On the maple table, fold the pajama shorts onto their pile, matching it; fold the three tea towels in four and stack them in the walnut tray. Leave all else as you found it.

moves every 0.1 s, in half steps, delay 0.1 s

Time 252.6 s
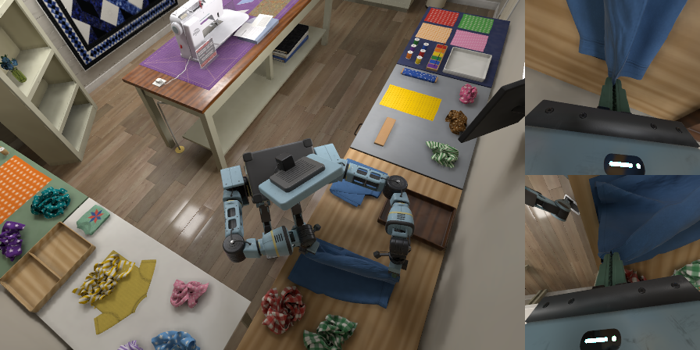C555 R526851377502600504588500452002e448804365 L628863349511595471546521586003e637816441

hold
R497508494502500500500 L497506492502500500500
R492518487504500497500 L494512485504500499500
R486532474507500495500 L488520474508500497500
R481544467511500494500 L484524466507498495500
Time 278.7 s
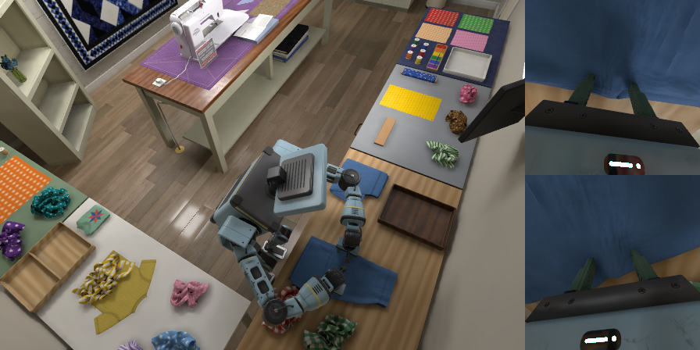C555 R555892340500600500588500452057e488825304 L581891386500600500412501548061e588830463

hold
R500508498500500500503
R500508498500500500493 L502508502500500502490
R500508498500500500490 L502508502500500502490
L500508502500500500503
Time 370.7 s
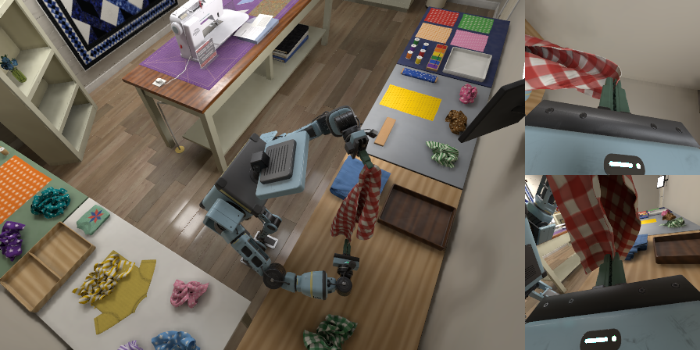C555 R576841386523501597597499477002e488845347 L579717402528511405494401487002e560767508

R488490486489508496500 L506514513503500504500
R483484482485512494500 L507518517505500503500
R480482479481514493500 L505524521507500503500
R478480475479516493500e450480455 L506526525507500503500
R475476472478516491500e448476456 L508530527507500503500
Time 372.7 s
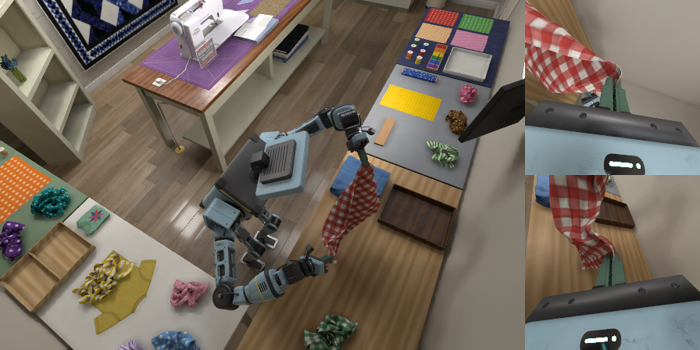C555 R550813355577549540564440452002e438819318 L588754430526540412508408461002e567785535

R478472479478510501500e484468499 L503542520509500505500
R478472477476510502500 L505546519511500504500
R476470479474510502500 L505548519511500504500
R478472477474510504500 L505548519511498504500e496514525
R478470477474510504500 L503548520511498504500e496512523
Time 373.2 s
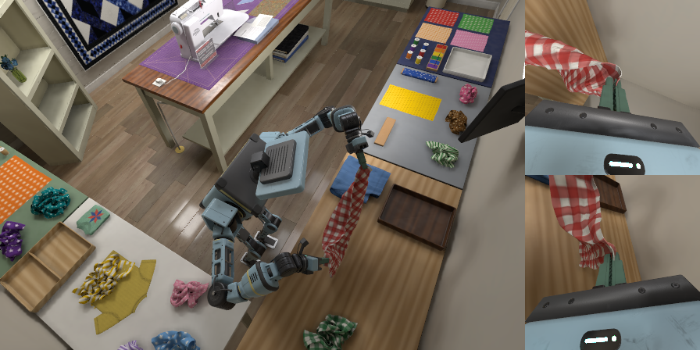C555 R544805349579558521561431461002e435812318 L590767435524549416512413453002e566789540

R478470479474510502500 L503546520511500504500e497516521
R478470479474510502500 L503550518511500504500e497514519
R480472479476508504500 L503548518511500504500
R481472483476508504500 L503544518511500504500
R481474483476508504500 L503542516509500503500
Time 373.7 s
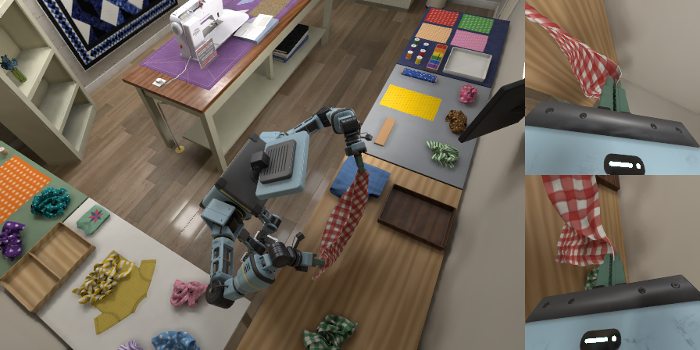C555 R538798344578563502561426471002e435807319 L590778440523557421515418445002e566792544

R483476484478506503500 L502540514509500503500
R486480486480506503500 L502534514509498503500
R486482488482506503500 L502532512507498503500
R488484490486504502500 L502526510507500503500
R493486491488504504500 L501520508
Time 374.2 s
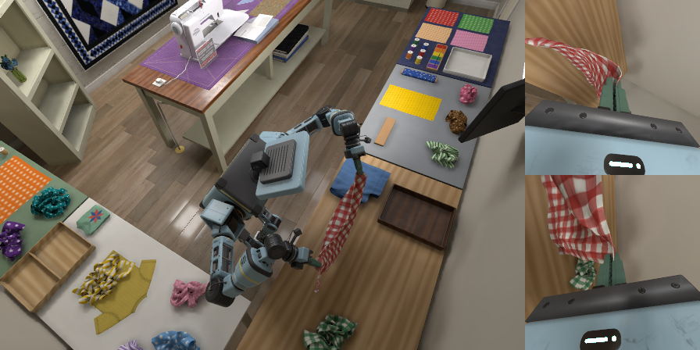C555 R534792341576564486561423482002e436802319 L591788443522563425517422440002e565796548

R495490493 L501514504502500502500
R495494497496502501500 L501510504
L500504502502500500500
R500500500498500500500
hold
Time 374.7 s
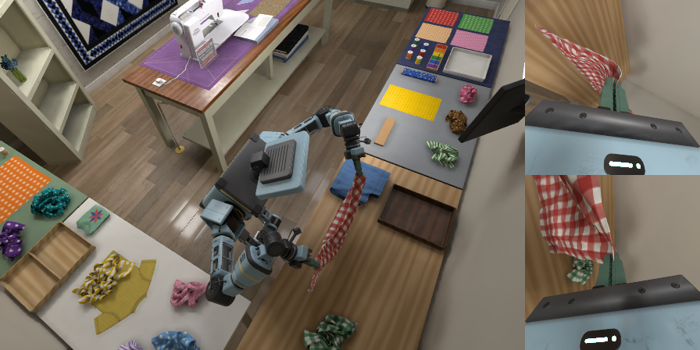C555 R533790340574564481562423484002e436800320 L591791444521564426518423438002e565797549

R500500500
hold
hold
hold
hold
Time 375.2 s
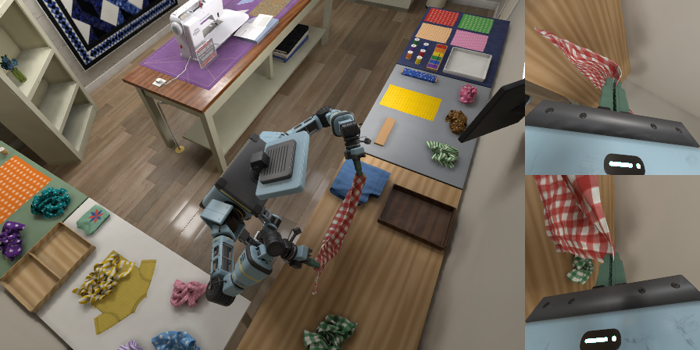C555 R533790340574564481562423485002e436800320 L591791444521564426518423438002e565797549

hold
hold
hold
hold
hold
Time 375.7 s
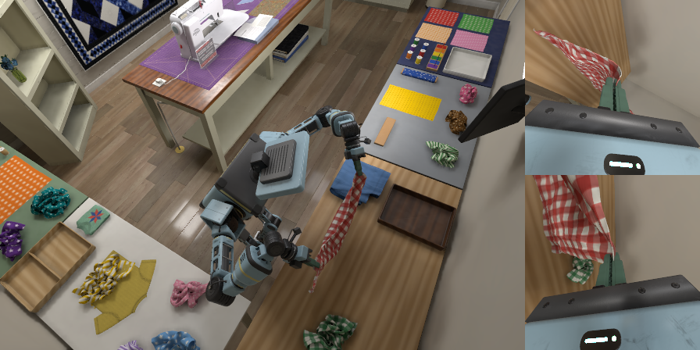C555 R533790340574564481562423485002e436800320 L591791444521564426518423438002e565797549

hold
hold
hold
hold
hold
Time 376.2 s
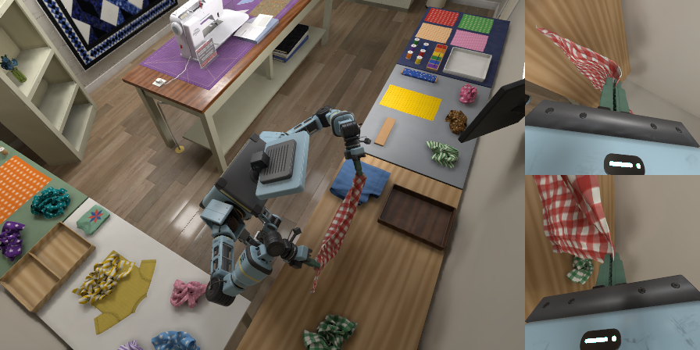C555 R533790340574564481562423484002e436800320 L591791444521564426518423438002e565797549

hold
hold
hold
hold
hold
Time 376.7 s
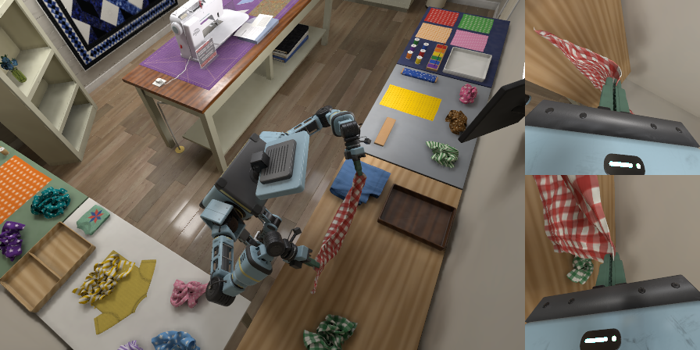C555 R533790340574564481562423484002e436800320 L591791444521564426518423438002e565797549

hold
hold
hold
hold
hold
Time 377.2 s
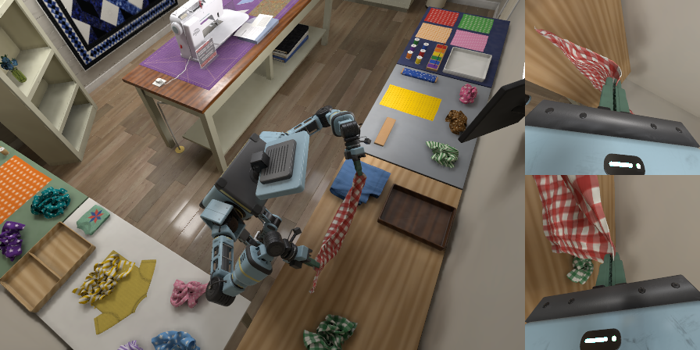C555 R533790340574564481562423484002e436800320 L591791444521564426518423438002e565797549

hold
hold
hold
hold
hold
hold
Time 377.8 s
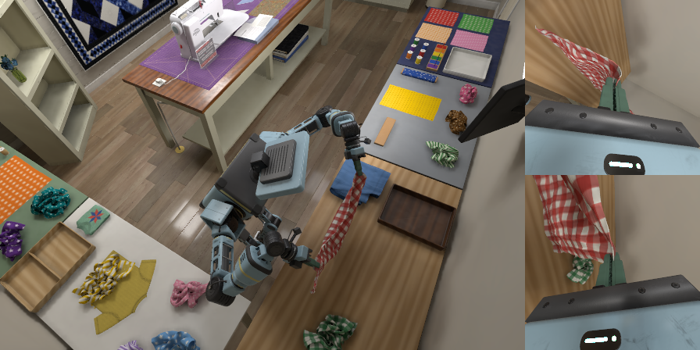C555 R533790340574564481562423484002e436800320 L591791444521564426518423438002e565797549

hold
hold
hold
B498500500
B489500500
B475500501
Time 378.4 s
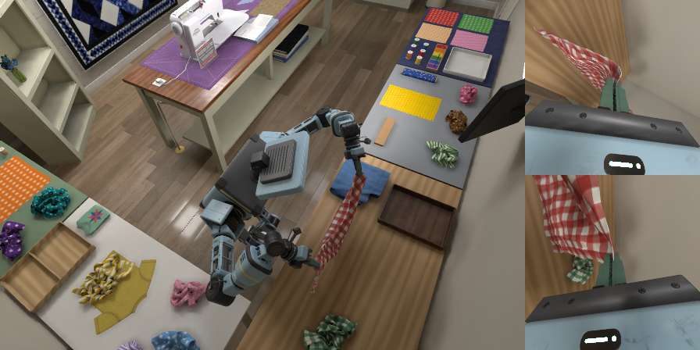C555 R533791340574564481563424484002e435800321 L591791445521564426518424438002e564797549

B460500501
B449500502
B443499502
B443499502
B448499501
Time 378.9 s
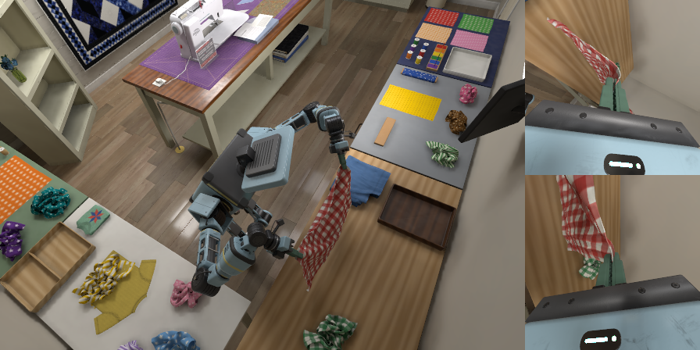C555 R511790352574564482562423485002e413800333 L569790458522564426518423438002e540797563

B458500501
B471500501
B487500501
hold
hold
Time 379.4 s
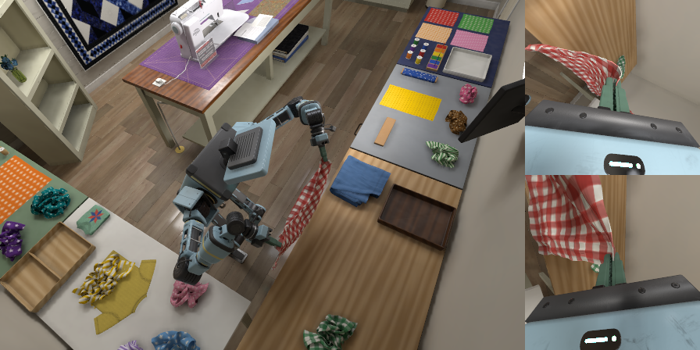C555 R496790361575564482562423485002e401800340 L554790467522564426518423438002e528797570

hold
hold
hold
hold
hold
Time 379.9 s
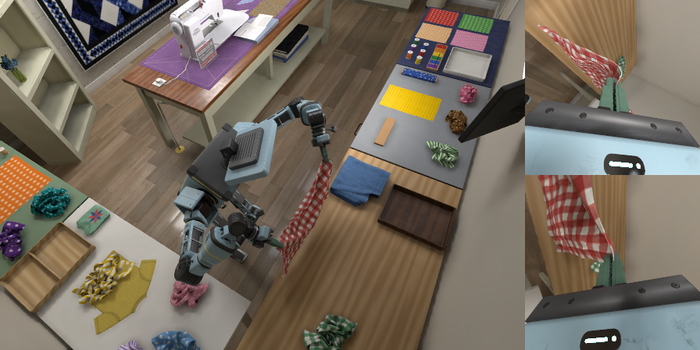C555 R498790360575564482562423485002e402800340 L555790466522564427518423438002e528797569

hold
R494504503 L495504505
R489512508500500502500 L491510507502500502500
R482522511501500504500 L486520514504500501500
R478530514501500506500 L481528519506500501500
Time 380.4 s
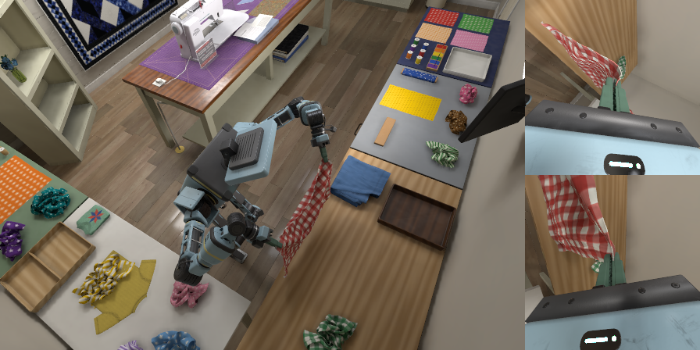C555 R496792361574565482563424485002e400801339 L554792467521565427519424438002e528798571

R473538519501500506500 L475536522506500501500
R471542519501500508500 L474540524507502503500
R471546519503500508500 L475544524507502503500
R474550516503500506500 L479546522507500503500
R480548513501500504500 L484546517
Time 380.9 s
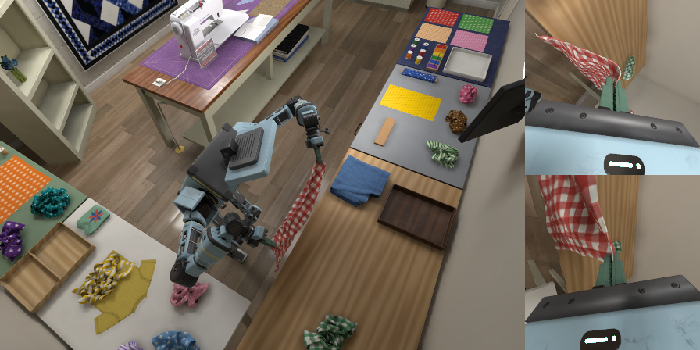C555 R489803366570569483567428483002e394805339 L548803473520569431519428433002e524802578

R487546508501500504500 L490544512504502501500
R495546505 L495546507
R498548500 L498548502
R500550500 L500550502
R500554500 L500552502e489516520
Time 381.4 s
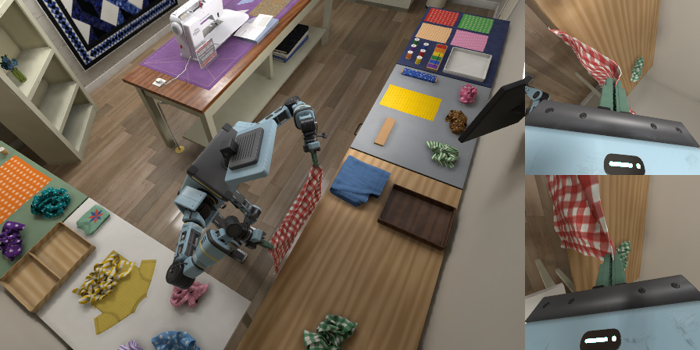C555 R487816367569571483569429483002e389810338 L546815475519571432519430432002e522807583

R500556500 L500556502e488510516
R500556500 L502558502
R500558500 L500558500
R500556500 L500556502
R500550500 L500552502
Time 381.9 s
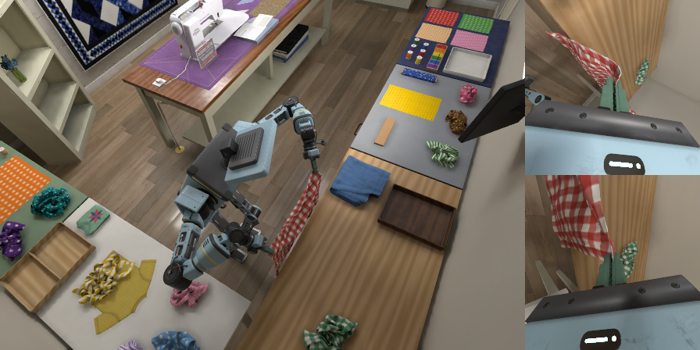C555 R487830367569571483569429483002e385814338 L546829475519571432519430432002e520810586

R498546502 L500548502
R500540500e490502502 L500542500
R500536500e488502500 L500536500
R504530497 L504530499
R508528497 L508526497
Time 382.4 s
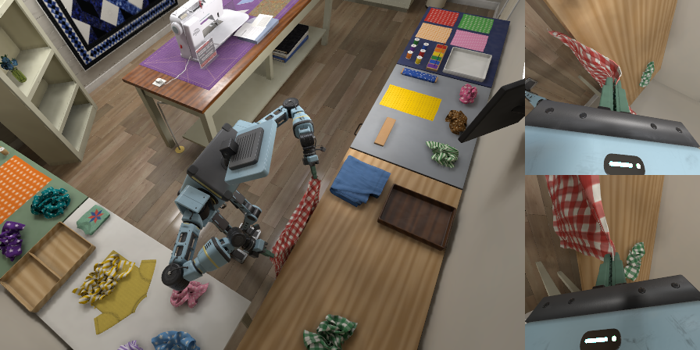C555 R487843367569571483569429483002e382817339 L546842476519571432519430432002e519815587

R515524492 L515524492
R520522489 L520524489
R526522486 L526522486
R532520483 L532520483
R535518480 L533518481
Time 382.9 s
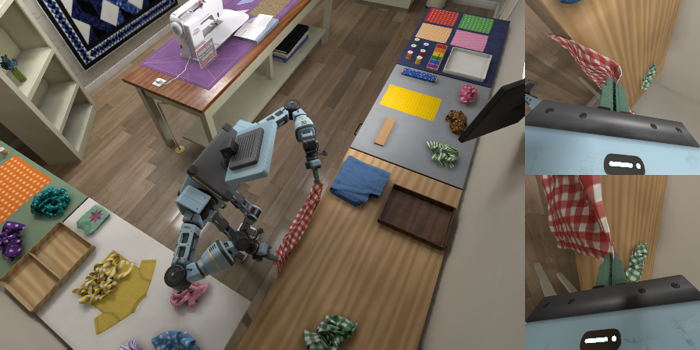C555 R492850365568571483569429483002e386820338 L552849473519571432519430432002e522817584

R537516480 L537518480e517500479
R537514480 L537516480e518498475
R537512478 L539512480
R537510480 L537510480500498500500
R537504480 L537504480
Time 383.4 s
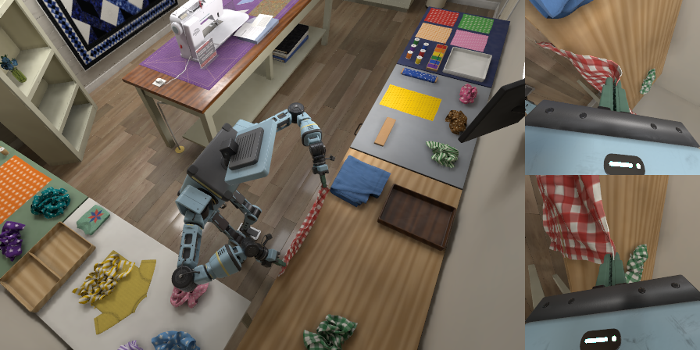C555 R501854359568571483569430483002e392821338 L561853468519571432519430431002e526817578

R535504480 L537504480
R537502480 L537502480
R541500477 L541502477
R545500477 L545502477
R547502474 L547502474
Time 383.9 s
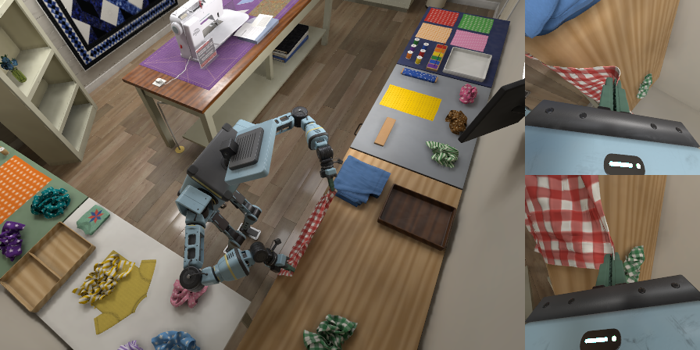C555 R512855353568571483569430483002e402823338 L572854461519571432520430432002e532818568

R548502472 L549502474e518498461
R550500472e539496506 L550502474e518496459
R550500472 L552500473500500498500
R550500472 L550502472
R549504474 L549504474
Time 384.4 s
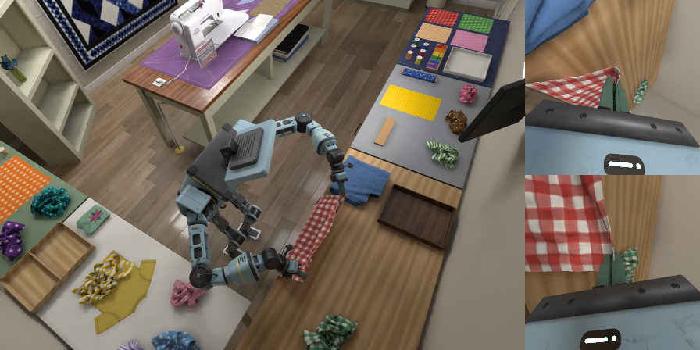C555 R526855346568571483569430483002e413823340 L586854454519571432520430432002e536819556

R547500474 L547500474
R543500477 L545500477
R539500478 L541500477
R535500480 L535502480
R530500483 L530502483
